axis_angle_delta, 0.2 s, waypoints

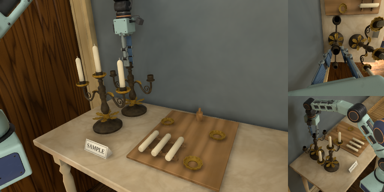R 612 180 262, 0 0 -100, -88 -48 0, 37. Camera 74 -523 428, 61 70 -37, 73 -68 -8

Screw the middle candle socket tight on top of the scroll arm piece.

position: 0.0 0.1 0.0; rotation: 0.00 0.00 1.00 25.5; gripper: 0.0
